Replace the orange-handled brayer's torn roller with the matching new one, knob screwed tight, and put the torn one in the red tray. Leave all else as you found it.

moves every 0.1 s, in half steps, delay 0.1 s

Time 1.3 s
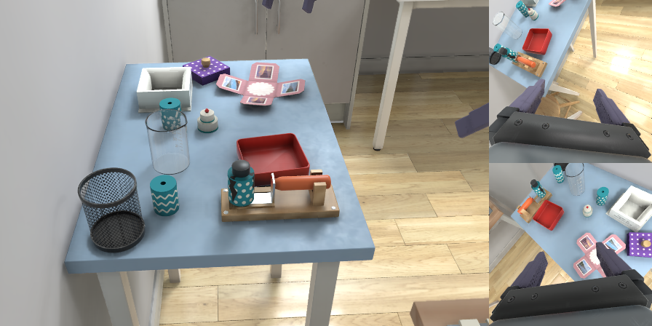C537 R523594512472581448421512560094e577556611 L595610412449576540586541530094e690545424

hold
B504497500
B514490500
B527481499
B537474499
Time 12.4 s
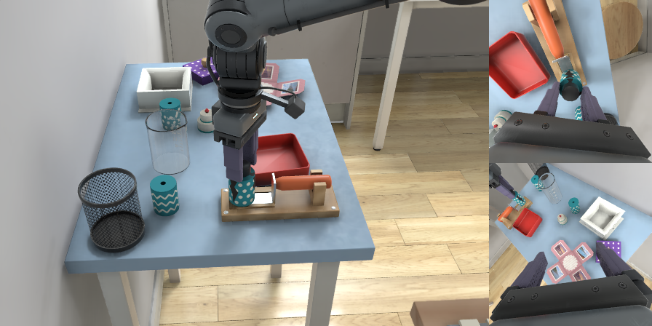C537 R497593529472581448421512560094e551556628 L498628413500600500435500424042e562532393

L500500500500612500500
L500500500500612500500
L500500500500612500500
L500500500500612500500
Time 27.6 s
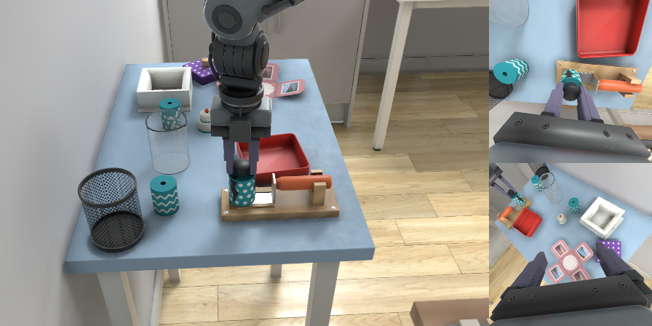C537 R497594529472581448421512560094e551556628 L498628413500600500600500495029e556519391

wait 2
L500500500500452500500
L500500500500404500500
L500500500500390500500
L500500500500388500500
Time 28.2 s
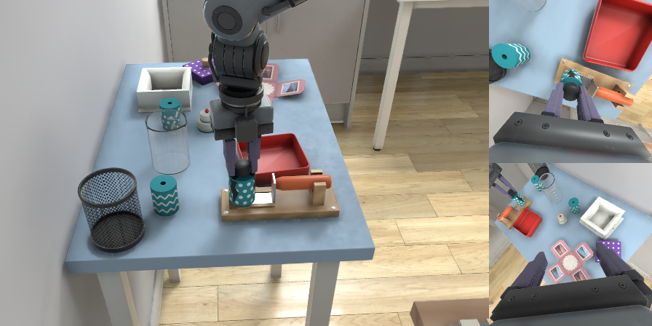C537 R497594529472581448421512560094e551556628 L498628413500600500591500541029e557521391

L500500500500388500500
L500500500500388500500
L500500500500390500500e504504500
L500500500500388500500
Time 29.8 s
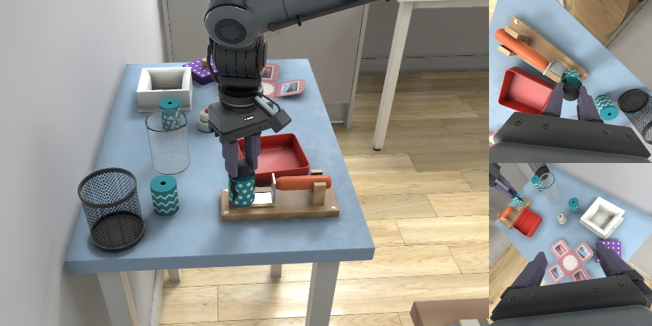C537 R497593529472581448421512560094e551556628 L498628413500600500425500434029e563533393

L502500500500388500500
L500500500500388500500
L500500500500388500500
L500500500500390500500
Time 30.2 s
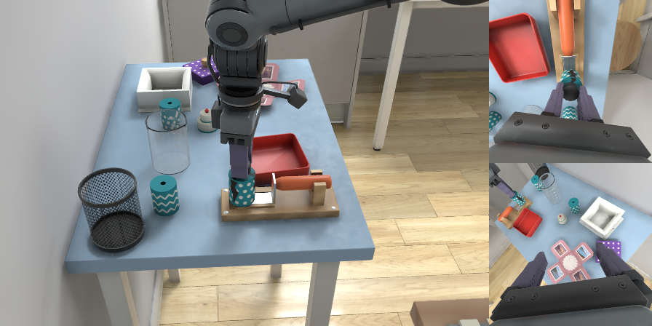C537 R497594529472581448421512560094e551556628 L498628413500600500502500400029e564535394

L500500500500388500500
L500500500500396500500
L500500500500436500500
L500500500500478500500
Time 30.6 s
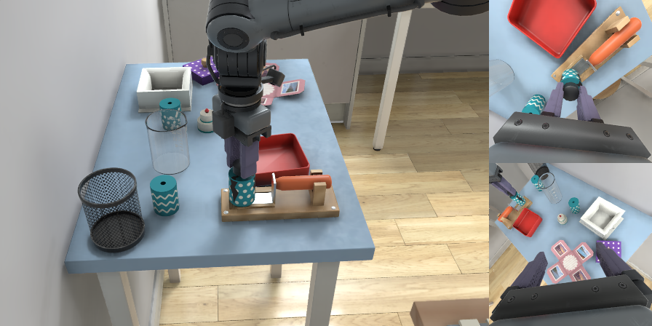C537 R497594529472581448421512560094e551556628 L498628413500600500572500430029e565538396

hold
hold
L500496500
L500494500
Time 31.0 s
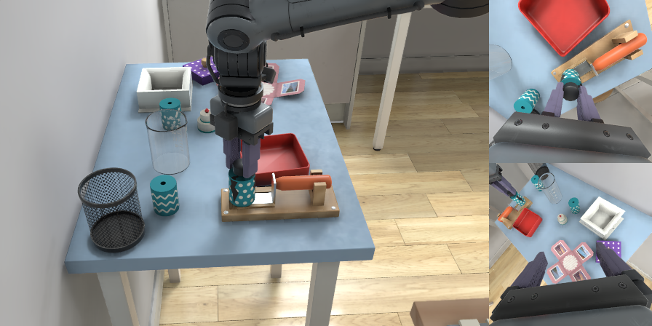C537 R497594529472581448421512560094e551556628 L498627413500600500575500434029e565538396

hold
hold
hold
L496480506500510500500e492482492
L490466516500524500500e482468489
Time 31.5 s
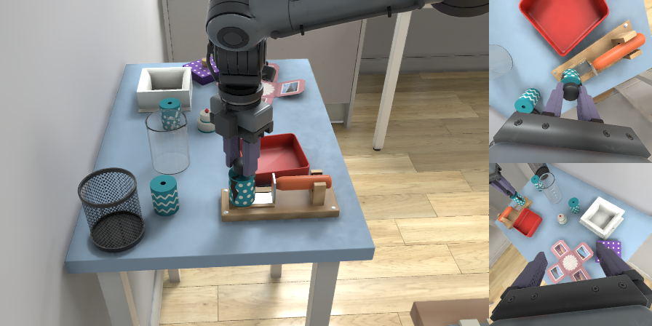C537 R497594529472581448421512560094e551556628 L498627413500600500574500433029e565536395

L475480539500552500500e460466501
L466506561500582500500e443480520
L462524567500596500500e445500534
L466536559500600500500
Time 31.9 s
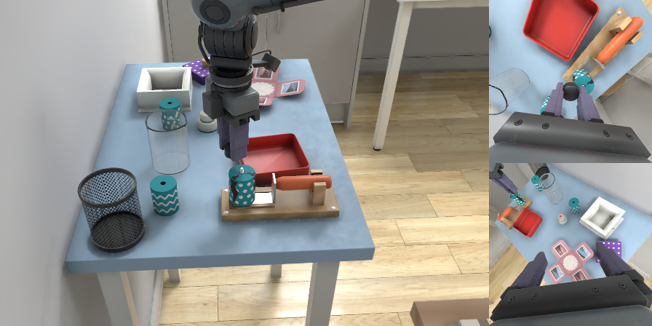C537 R497594529472581448421512560094e551556628 L492624423500600500534500406029e554532398

L471550549500600500500
L477562539500598500500
L487574522500590500500
L494580510500574500500
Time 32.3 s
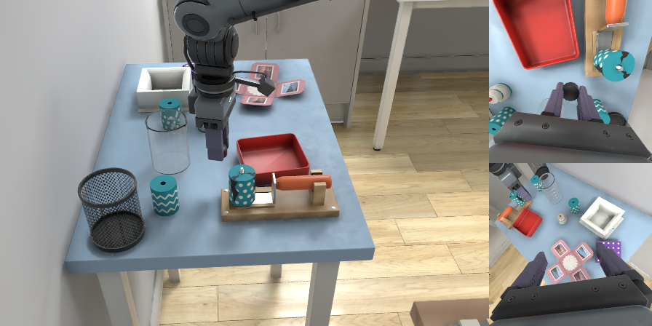C537 R497594529472581448421512560094e551556628 L486637433500600500460500408029e546537408

L498564502500542502500
L500542500500514502500
L500524498
L500512502
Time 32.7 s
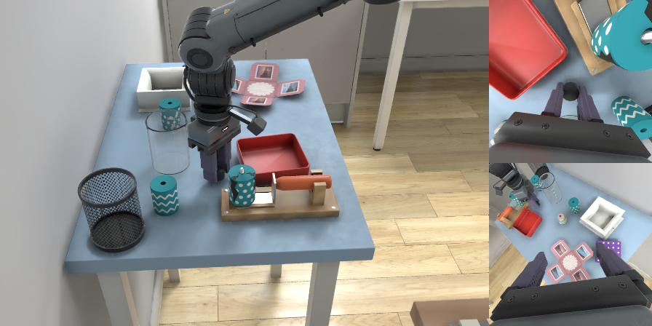C537 R497594529472581448421512560094e551556628 L486649434500600500437500422029e545541413

L500504500
hold
L502502500500500500500
hold
L502502500500500500515
hold
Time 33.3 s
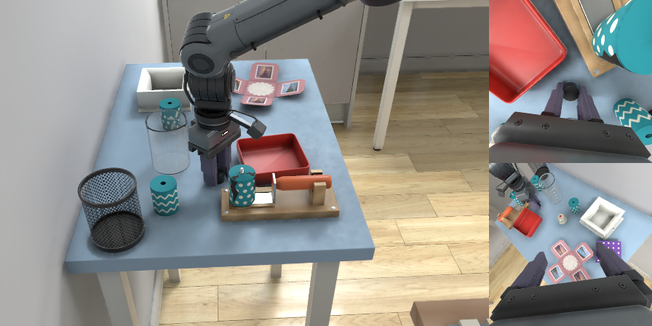C537 R497594529472581448421512560094e551556628 L486650434500600500437500422029e544541413

L500500500500500500521
hold
hold
hold
hold
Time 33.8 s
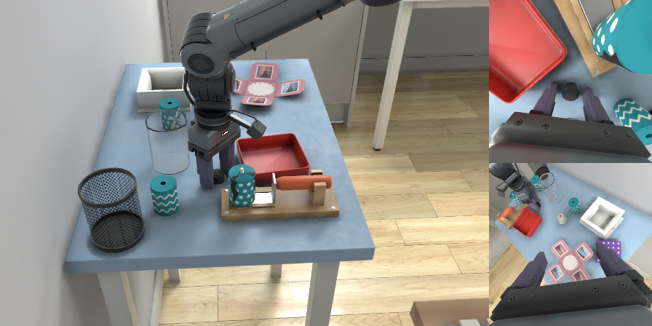C537 R497594529472581448421512560094e551556628 L486650434500600500437500422050e544541413

hold
L502494500
L500472500498508502500
L498448498496520504500
L496440496494542510500
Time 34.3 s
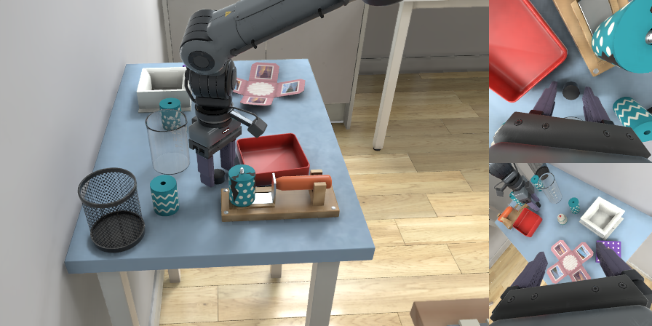C537 R497593529472581448421512560094e551556628 L486646434499600499433499425050e546538409

L498442494490562514516
L502446492484570512500
L502450488482572513500
L504454484480572513500
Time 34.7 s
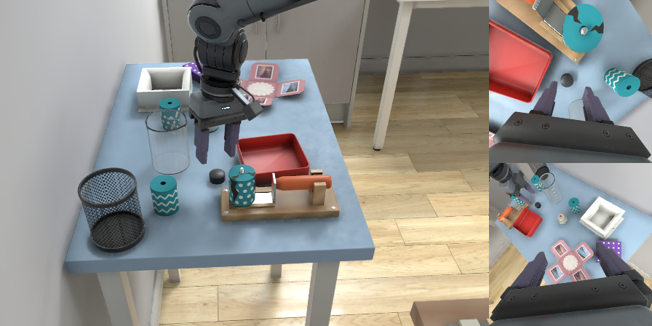C537 R497594529472581448421512560094e551556628 L485633432487599493408486465052e551530400

L507458478478570511500
L509464474476570509500
L513470468474570507500
L517476463470570507500
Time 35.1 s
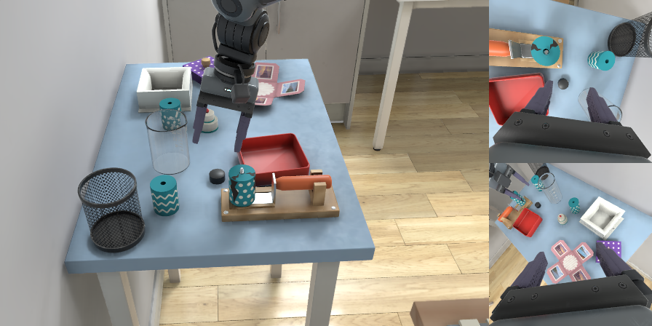C537 R497593529472580448421512560094e551556628 L487624427474596487405477521066e557522392

L517482459468568507500
L519490455466566505500
L521498453464566503500
L521510457464560503500
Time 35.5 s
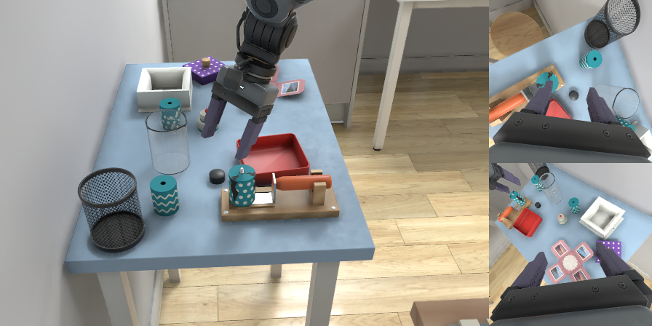C537 R497593529472581448421512560094e551556628 L491620418461590480430485570066e567517385

L517520463468552503500e526488487
L511516480480532501500
hold
hold
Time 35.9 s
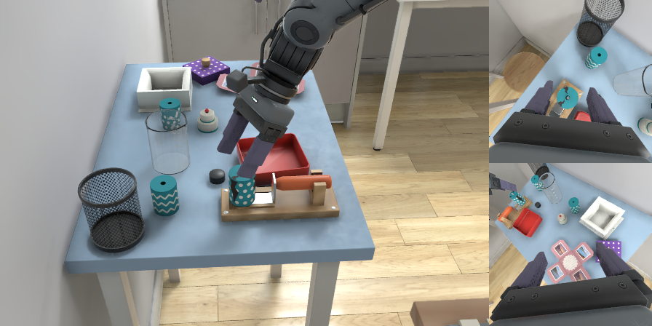C537 R497594529472581448421512560094e551556628 L494623411454585477456500590066e571515384

hold
L500522500
L498544500
L500556502
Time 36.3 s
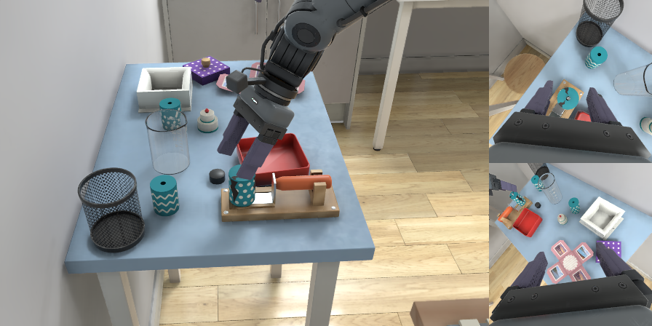C537 R497593529472580448421512560094e551556628 L494627411454586477455500590066e569518385

L500556500500500500489
L502546500
L500532502
L500516500
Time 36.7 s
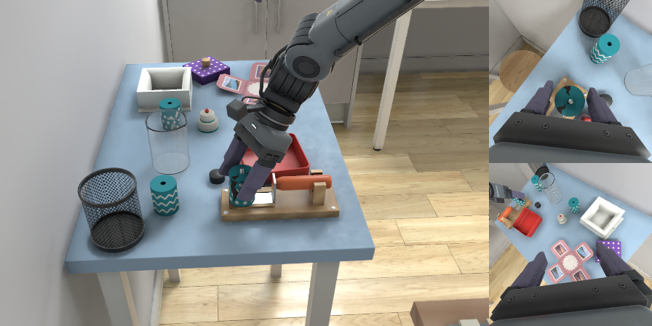C537 R497593529472581448421512560094e551556628 L494638411454586477456500590066e566523388

L500504500
hold
L500500500500500500491
L500500500
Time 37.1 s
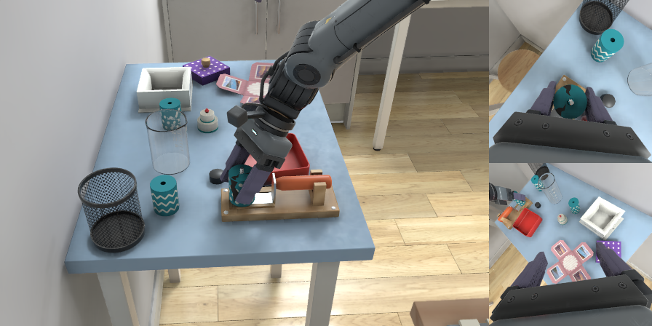C537 R497593529472581448421512560094e551556628 L494639412454586477456500590049e566524388

hold
hold
L500480500500500500495
L500456500
L500432498
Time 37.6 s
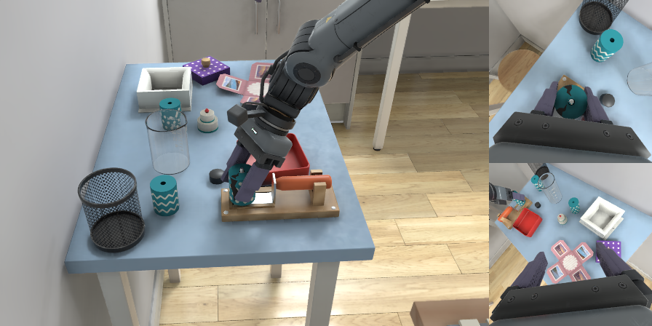C537 R497594529472581448421512560094e551556628 L494636412454586477456500590048e567521387

L498416500
L500420500500502500500
L502436506500504500500
L513470530502508500500
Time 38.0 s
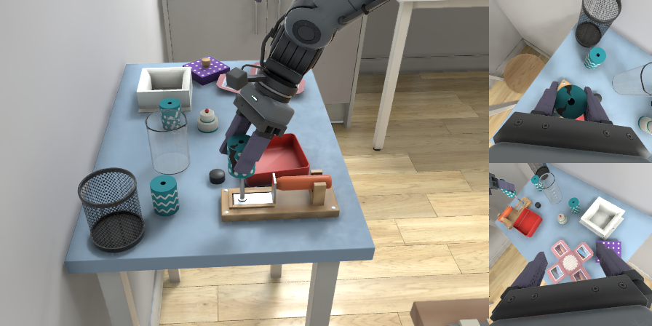C537 R497593529472580448421512560094e551556628 L494619412453585477457500590047e573513382

L526504553500512500500
L534526571500514500500e486514508
L536536577500516500500
L536540577500518500500
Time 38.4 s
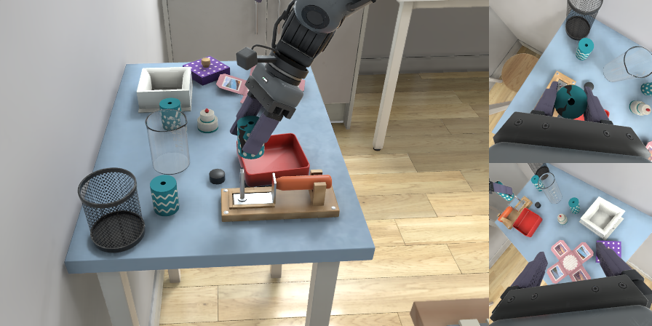C537 R497593529472581448421512560094e551556628 L500620424451586482465500594048e571516384

L540544577500518500500
L534540571500514500500
L528534559500510500500
L517520533502506500500
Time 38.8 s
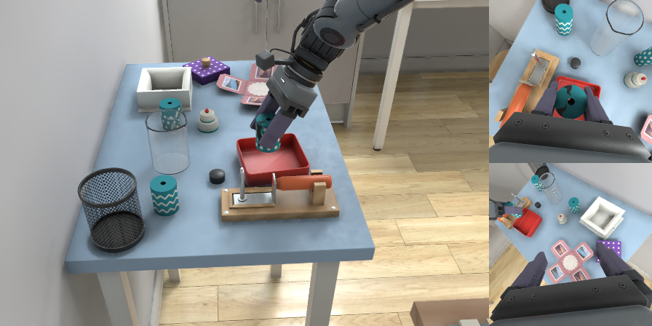C537 R497594529472581448421512560094e551556628 L508629440450586488477500597047e567524388

hold
L500500498
hold
L500502500
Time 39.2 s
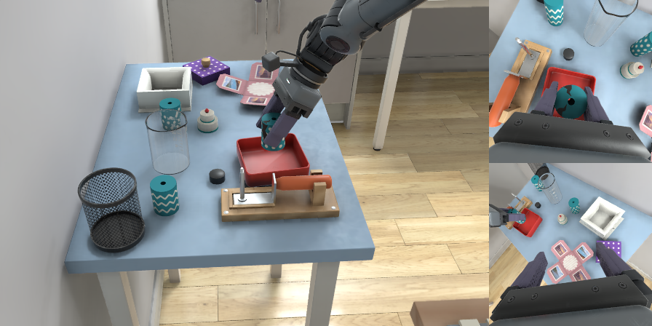C537 R497593529472581448421512560094e551556628 L510631443450586489478499598047e567524388

L498518498
L496536498
L498542500498500502500
L500542502
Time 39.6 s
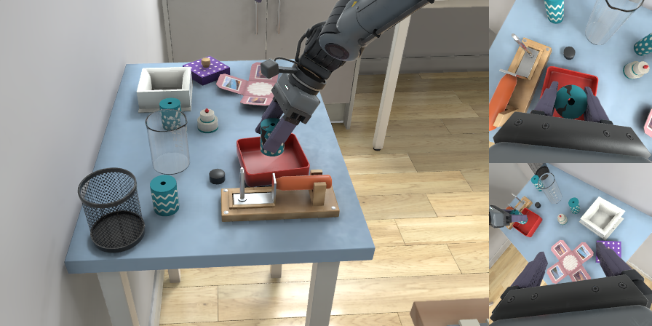C537 R497594529472581448421512560094e551556628 L509637443450586489478500598047e565528390

L500536500
L500526500
L500514500
L500508500500500500512
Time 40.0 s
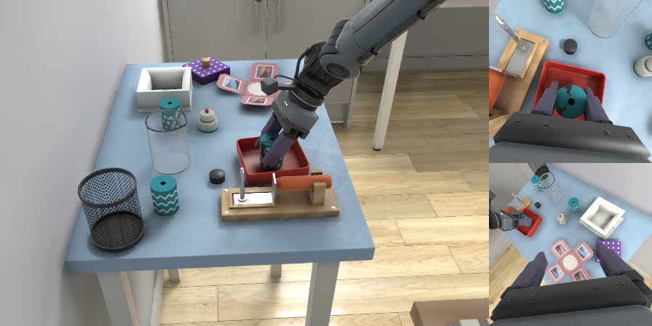C537 R497594529472581448421512560094e551556628 L509644443449585488478500598047e564531393

Le492496500
hold
hold
hold
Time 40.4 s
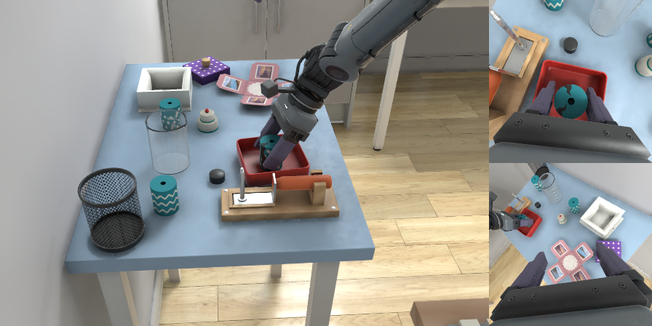C537 R497594529472581448421512560094e551556628 L509644443449585489478500598059e563531393

hold
L500468500
L500438500
L494434500500502500500
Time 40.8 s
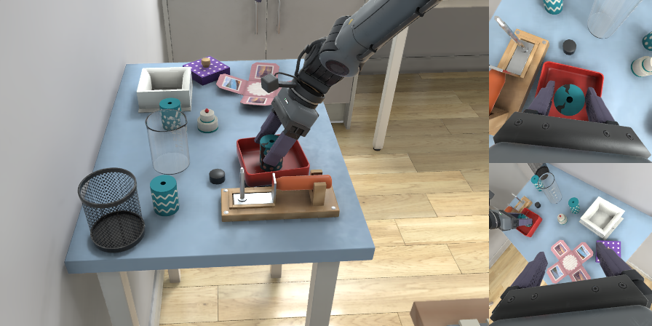C537 R497593529472580448421512560094e551556628 L509637443449585489478500598059e565528390

L486446510500506500507
L461460529500508500500
L437474546500510500500
L422482556500512502500
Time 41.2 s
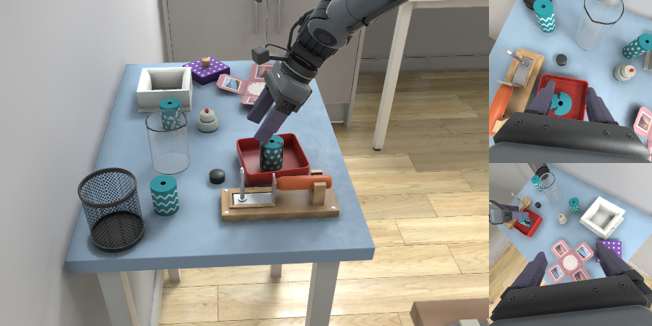C537 R497594529472581448421512560094e551556628 L501628449448585492484500599064e562525391

L420486558500514502500
L420488560500516502500
L416490561500516502500e439508546
L416492561500516502500
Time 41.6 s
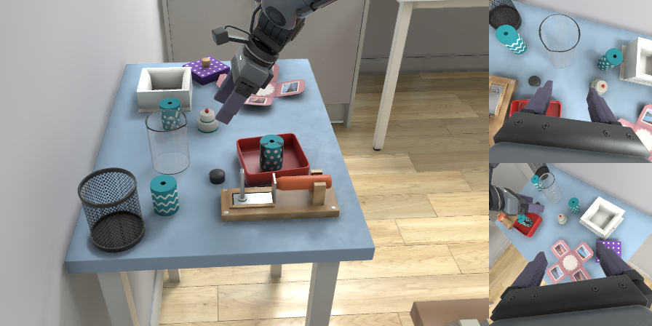C537 R497594529472581448421512560094e551556628 L483626462446584498496500600066e549528400

L416492561500516502500
L418496561500514502500
L420498558500514504500
L424502556500514504500
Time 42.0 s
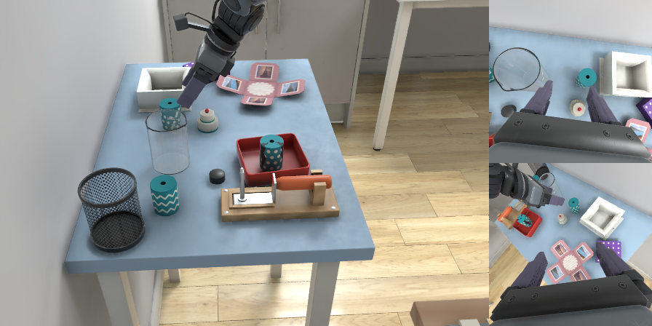C537 R497593529472581448421512560094e551556628 L464625476445583504508500600066e538531412

L431508550500510504500
L457524533500508502500
L482534515500506502500
L498524500
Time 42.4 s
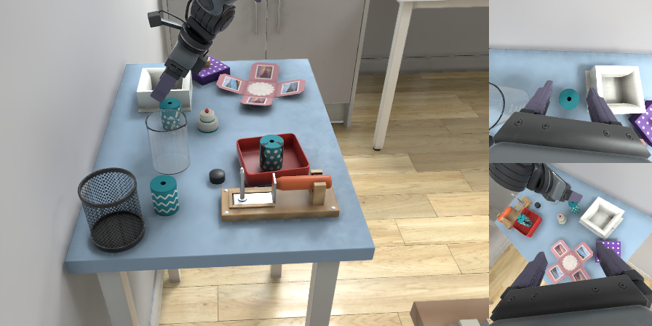C537 R497593529472581448421512560094e551556628 L454629483443582508514500599066e532534423

L500508498
hold
hold
L502500500
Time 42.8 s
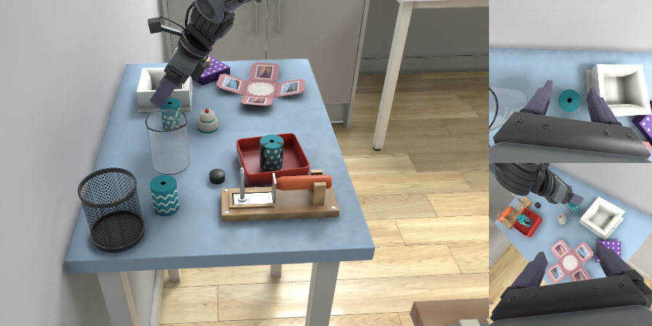C537 R497593529472581448421512560094e551556628 L454630483443582508514500599066e532534423

hold
hold
L502500500
hold
hold
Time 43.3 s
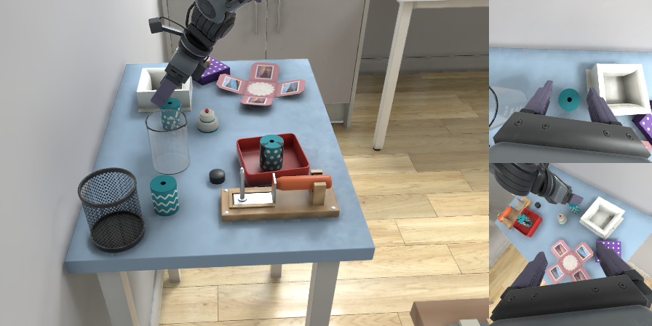C537 R497594529472581448421512560094e551556628 L454630483443582508514500599066e532534423

hold
L502520502
L502540504
L504552504
L502552500500500500489
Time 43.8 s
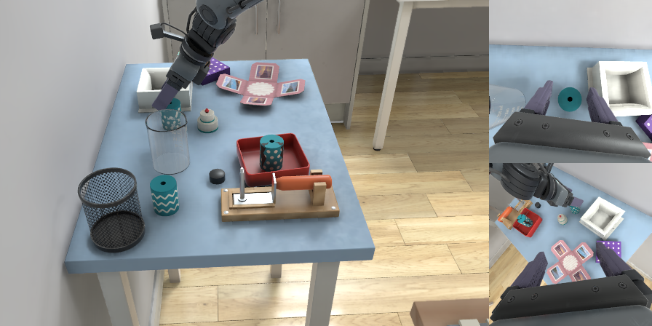C537 R497594529472581448421512560094e551556628 L454636484443582508514500599066e533538426

L500542500
L500530500
L500516500
hold
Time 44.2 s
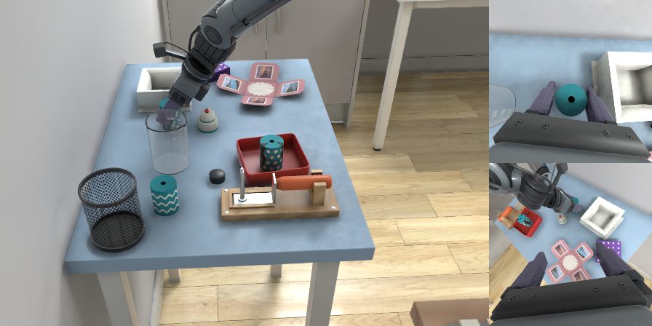C537 R497593529472581448421512560094e551556628 L454645484443582508514500599055e533541430

hold
L500500500500500500490
hold
hold
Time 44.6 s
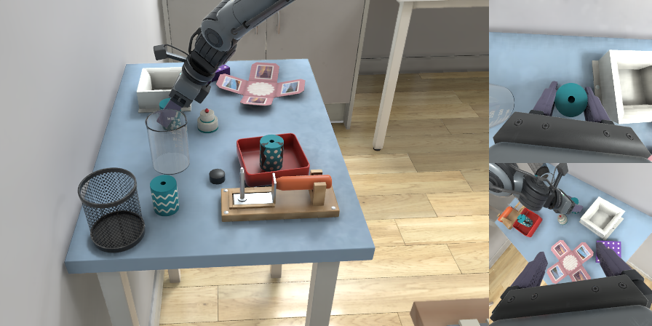C537 R497593529472581448421512560094e551556628 L454645484443582508514500599049e533541430

hold
L500478500500500498495
L500454500502498498500
L500426494502492500500
L506410488500486498500e497458460
